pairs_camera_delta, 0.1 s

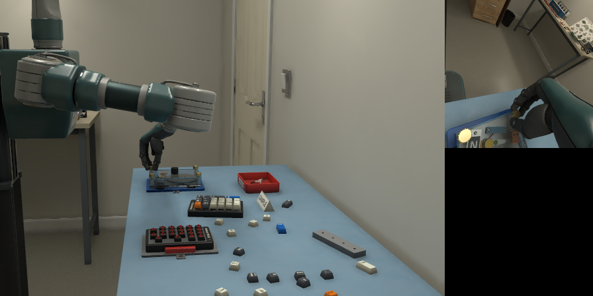R -214 55 1462, 0 98 19, -80 -12 59, 7, tips 14 35 124, 24 57 125, 6 57 125, -10 43 56, -22 42 51. Base. Camera 1246, 1 -98 -20

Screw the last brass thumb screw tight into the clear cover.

position x=-1 y=-1 z=+0 rotation rx=+0.1 ry=-1.0 rz=-0.1 grip=-7 thumb thumb_x=+1 thumb_y=+2 thumb_z=-1 index index_x=+0 index_y=-3 index_z=+0 middle middle_x=+0 middle_y=-1 middle_z=+0 ring ring_x=+0 ring_y=-1 ring_z=+0 little little_x=+1 little_y=-1 little_z=+1 | base forward=+0 left=+0 turn_left=+0.0
